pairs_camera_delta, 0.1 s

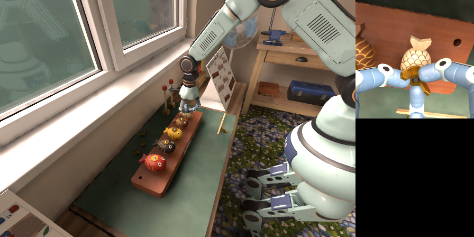R 56 -38 832, 1 78 63, 70 -45 56, 12, tips 0 -15 132, 18 3 133, -6 7 133. Base. Camera 592, -1 -78 -63

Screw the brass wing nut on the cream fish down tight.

position x=-1 y=+0 z=+1 rotation rx=+0.0 ry=+0.2 rz=+0.1 grip=+9 thumb thumb_x=+0 thumb_y=-6 thumb_z=+0 index index_x=+4 index_y=+3 index_z=+0 middle middle_x=-6 middle_y=+3 middle_z=+0 | base forward=+0 left=+0 turn_left=+0.0
